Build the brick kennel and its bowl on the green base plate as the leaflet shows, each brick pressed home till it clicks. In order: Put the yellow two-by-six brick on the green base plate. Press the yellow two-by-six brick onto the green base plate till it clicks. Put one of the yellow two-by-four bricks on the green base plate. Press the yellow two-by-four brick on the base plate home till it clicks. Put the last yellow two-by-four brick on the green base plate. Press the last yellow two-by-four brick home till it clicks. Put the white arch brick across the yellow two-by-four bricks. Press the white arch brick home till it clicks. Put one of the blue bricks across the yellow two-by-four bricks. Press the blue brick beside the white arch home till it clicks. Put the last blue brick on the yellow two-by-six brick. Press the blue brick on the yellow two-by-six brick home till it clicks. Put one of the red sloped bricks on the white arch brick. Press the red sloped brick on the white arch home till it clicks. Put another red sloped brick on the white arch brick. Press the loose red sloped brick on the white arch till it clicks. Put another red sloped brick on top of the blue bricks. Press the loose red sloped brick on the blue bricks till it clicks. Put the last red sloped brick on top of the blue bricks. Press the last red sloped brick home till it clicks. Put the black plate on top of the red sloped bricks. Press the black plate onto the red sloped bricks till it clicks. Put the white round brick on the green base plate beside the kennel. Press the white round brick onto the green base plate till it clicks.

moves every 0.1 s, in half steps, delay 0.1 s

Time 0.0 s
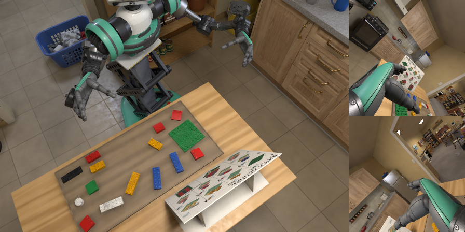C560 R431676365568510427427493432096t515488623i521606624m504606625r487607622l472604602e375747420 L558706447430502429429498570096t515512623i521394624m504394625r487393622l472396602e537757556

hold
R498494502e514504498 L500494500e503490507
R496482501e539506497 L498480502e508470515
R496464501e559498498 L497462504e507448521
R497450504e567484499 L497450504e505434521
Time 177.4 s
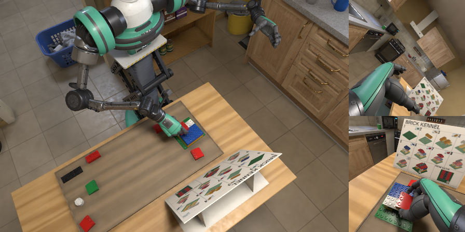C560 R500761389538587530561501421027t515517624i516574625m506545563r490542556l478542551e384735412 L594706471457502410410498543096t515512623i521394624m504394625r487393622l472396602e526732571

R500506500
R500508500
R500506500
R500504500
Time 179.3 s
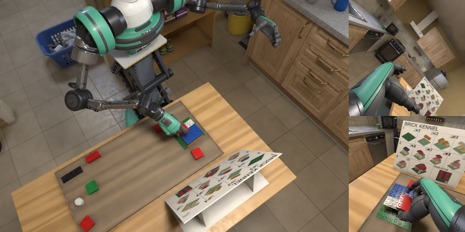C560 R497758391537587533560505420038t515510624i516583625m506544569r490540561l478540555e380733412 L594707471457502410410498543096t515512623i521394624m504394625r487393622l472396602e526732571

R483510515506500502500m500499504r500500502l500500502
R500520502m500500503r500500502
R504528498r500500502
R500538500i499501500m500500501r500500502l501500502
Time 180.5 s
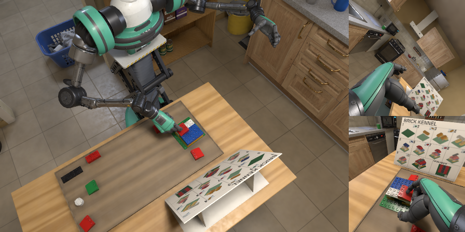C560 R493761394539586534560505420037t515510624i515581625m506544574r490540566l479539560e377733414 L593706472457502410410498543096t515512623i521394624m504394625r487393622l472396602e526732571

R502480500i497507500
R502480500
Ri502497500
Ri503495500
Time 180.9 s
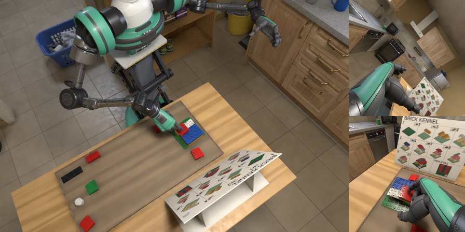C560 R493758395536586537560509420041t515510624i512589625m506544574r490540566l479539560e379732413 L594706471457502410410498543096t515512623i521394624m504394625r487393622l472396602e526732571

Ri503495500
hold
hold
hold
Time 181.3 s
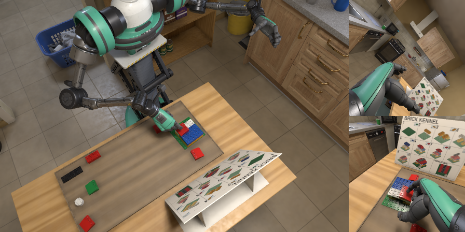C560 R493758395536586537560509421039t515510624i515584625m506544574r490540566l479539560e379732413 L594706471457502410410498543096t515512623i521394624m504394625r487393622l472396602e526732571

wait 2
Li499500500m500507500r500502500
Li497500500m500533494r500520501l501508504
Li495500500m501556473r501552487l503537506
Li495500500m502551457r502563458l507561486
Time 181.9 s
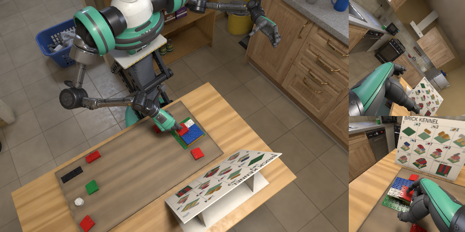C560 R493758395536586537560509421039t515510624i515584625m506544574r490540566l479539560e379732413 L594706471457502410410498543092t515512623i519394624m504415623r487405623l472400605e526732571

Lm502529460r502543447l506555457
Lm501509477r502515460l505527453
Lm501503491r501502486
Lm500500494r500500498l500499493
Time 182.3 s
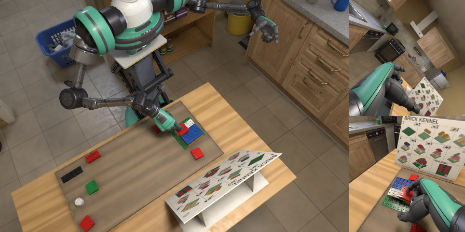C560 R493758395536586537560509421039t515510624i515584625m506544574r490540566l479539560e379732413 L594706471457502410410498543072t515512623i515395624m506457579r490460570l479462565e526732571

Lr500500498l500500498
Lr500499496l500500498
Ll500500498
hold
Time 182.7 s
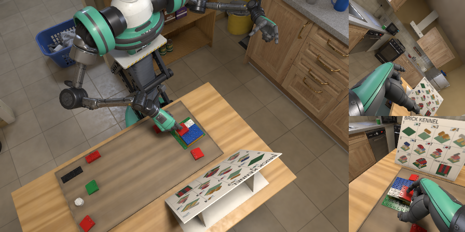C560 R493758395536586537560509421039t515510624i515584625m506544574r490540566l479539560e379732413 L594706471457502410410498543072t515512623i515395624m506456574r490460567l479461560e526732571

hold
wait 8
R500476498
R496452496500498500500
R485428481500492498500
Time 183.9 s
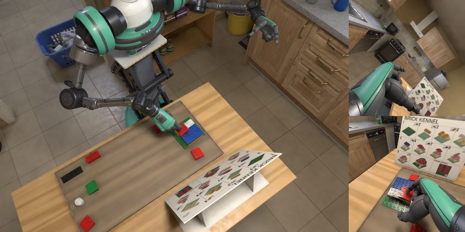C560 R493755395536586537560509421039t515510624i515584625m506544574r490540566l479539560e379731411 L594706471457502410410498543072t515512623i515395624m506456574r490460566l479461560e526732571

R470420463500488498500
R457424444500482496500
R447438434500476496500
R439452423500474494500
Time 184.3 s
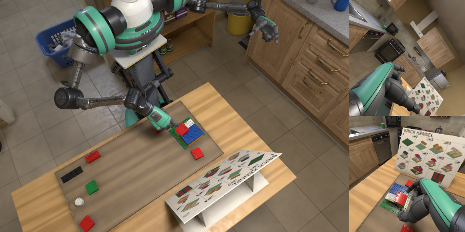C560 R486740386533585540568508427039t515510624i515584625m506544574r490540566l479539560e374722406 L594706471457502410410498543072t515512623i515395624m506456574r490460566l479461560e526732571

R436462419500472494500
R434474417500472494500
R434482417500470494500
R434492417500470494500
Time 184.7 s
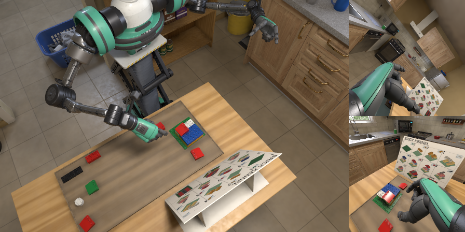C560 R473733369528584546581505442039t515510624i515584625m506544574r490540566l479539560e372717404 L594706471457502410410498543072t515512623i515395624m506456574r490460566l479461560e526732571

R434500417502470494500
R436514419502472494500
R443524425500474494500
R460532448500482496500
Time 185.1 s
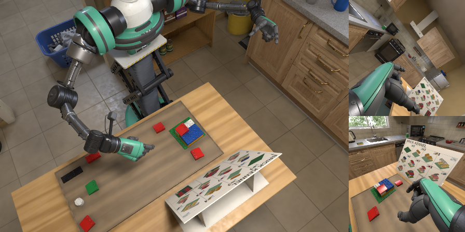C560 R459734353522582553592501460039t515510624i515584625m506544574r490540566l479539560e378716399 L594706471457502410410498543072t515512623i515395624m506456574r490460566l479461560e526732571

R477532473500490500500
R490522490
hold
hold
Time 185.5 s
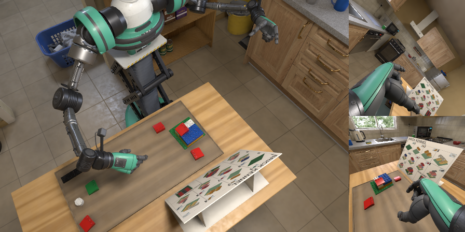C560 R455739347519582554594500466039t515510624i515584625m506544574r490540566l479539560e381716398 L594706471457502410410498543072t515512623i515395624m506456574r490460566l479461560e526732571

hold
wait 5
L500498500
L502492498496500504500
L504480494490498510500
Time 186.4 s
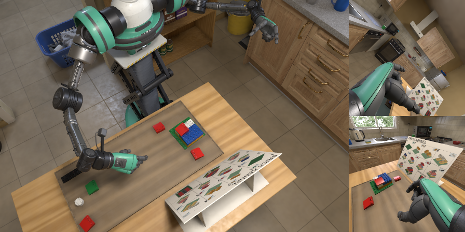C560 R455739347519582554594500466039t515510624i515584625m506544574r490540566l479539560e381716398 L594706471457502410410498543072t515512623i515395624m506456574r490460566l479461560e526732570

L507468488479498519500e506502492
L509454484471498527500e508500490
L515442485464498534500e513500485
L523432487458500544500e515502481
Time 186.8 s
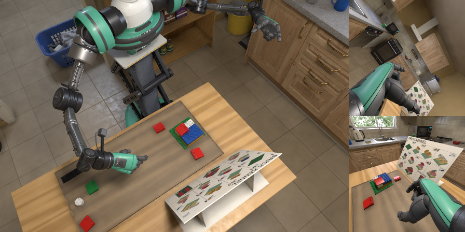C560 R455739347519582554594500466039t515510624i515584625m506544574r490540566l479539560e381716398 L596698469459481411410491543072t515512623i515395624m506456574r490460566l479461560e528732568

L531430489451502554500e517504477
L538426492445502564500e519504473
L548428494443504571500e519502471
L558438497438508581500e522500467
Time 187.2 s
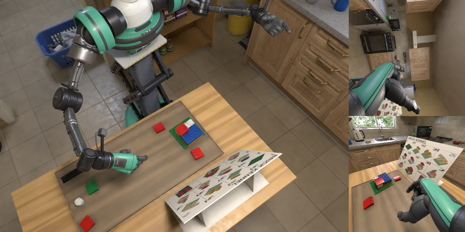C560 R455739347519582554594500466039t515510624i515584625m506544574r490540566l479539560e381716398 L603681467475437426418473551072t515512623i515395624m506456574r490460566l479461560e532733563

L566454495436512589500e524498465
L572474491435516597500e526496465
L575496481437520605500
L572520467439524611500
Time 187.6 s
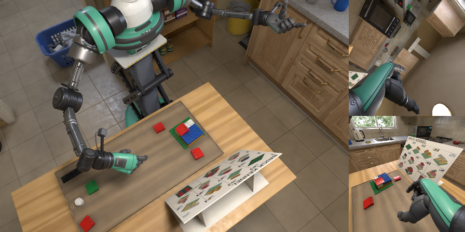C560 R455739347519582554594500466039t515510624i515584625m506544574r490540566l479539560e381716398 L619672467523410463449457574072t515512623i515395624m506456574r490460566l479461560e537732555

L560544451441526615500
L541566436446528620500e528486461
L520582421452528624500
L498596416460526628500
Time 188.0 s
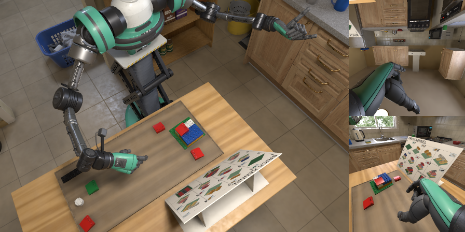C560 R455739347519582554594500466039t515510624i515584625m506544574r490540566l479539560e381716398 L633683457583446485498471596072t515512623i515395624m506456574r490460566l479461560e543730546

L485608427466520633500e532472467
L482614457476510635500e531466477
L486610495484496633500e529466481
L485598525492488628500e525468485
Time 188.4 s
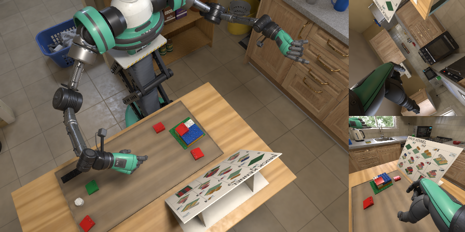C560 R455739347519582554594500466039t515510624i515584625m506544574r490540566l479539560e381716398 L631709445593531479520505598072t515512623i515395624m506456574r490460566l479461560e548724540

R500500502 L476580545497484620500e523470489
L462556550499484612500e518472491
L448532550499486606500e516474491
L438510545502490598500e516474491
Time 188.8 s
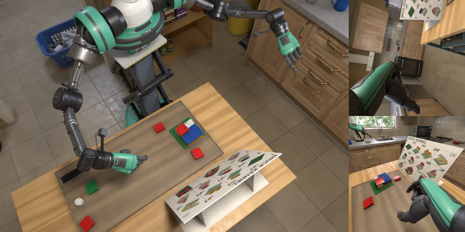C560 R455739347519582554594500466039t515510624i515584625m506544574r490540566l479539560e381716398 L623727454541590485498517599072t515512623i515395624m506456574r490460566l479461560e552719539

L436494545504494588500e514476493
L438482543504498578500e512476493
L444472541505500570500e510478494
L450468538505502560500
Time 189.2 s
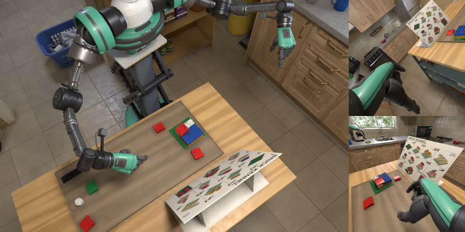C560 R455739347519582554594500466039t515510624i515584625m506544574r490540566l479539560e381715398 L608725463482598488486510598072t515512623i515395624m506456574r490460566l479461560e555714538

L458468536504504550500
L467468531504506540500
L475474527505506530500
L481482519503504522500
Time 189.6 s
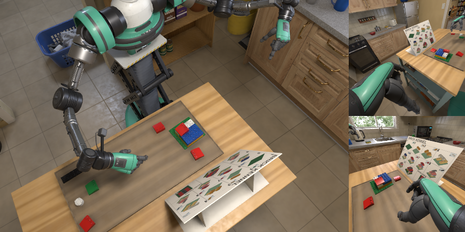C560 R455739347519582554594500466039t515510624i515584625m506544574r490540566l479539560e381716398 L598718470450586491486502599072t515512623i515395624m506456574r490460566l479461560e556712537

L489488512501502514500
L494494506
L498498502
hold
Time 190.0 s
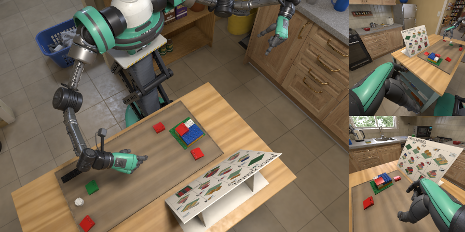C560 R455739347519582554594500466039t515510624i515584625m506544574r490540566l479539560e381716398 L596716472443582493487500599072t515512623i515395624m506456574r490460566l479461560e556711537

hold
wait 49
L487500481t500497501i500508502e500498506
L472502461t500492502i500514502e500500508
L453504438t500489501i500516501e494512498
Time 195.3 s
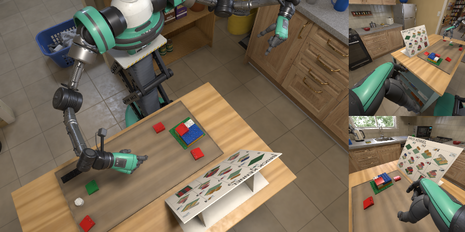C560 R455739347519582554594500466039t515510624i515584625m506544574r490540566l479539560e381716398 L594716470443582493487500599068t515511623i515399625m506456574r490460566l479461560e556711537

L441506423500498500500t500489501i500512500
L436506413500496500500t500490500i500510500
L436508413500494500500t500490500i500505500
L436508413500494500500t500490500i500504500
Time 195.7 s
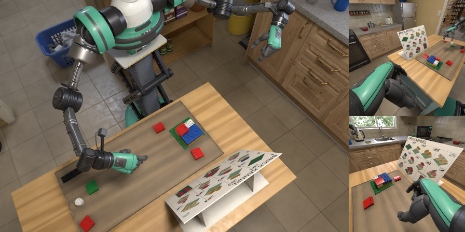C560 R455739347519582554594500466039t515510624i515584625m506544574r490540566l479539560e381716398 L582717454444582492486500599047t515497625i515416626m506456574r490460566l479461560e554716533

L436508415498492500500t500499500i500503500
L436510413498492502500t500494500i500511499m500500498r500500498l500499498
L436512413498492502500t500498500i500501500m500500501r499500500l501500500
L436512413500492500500t500498500i500498500m500500501r500500501
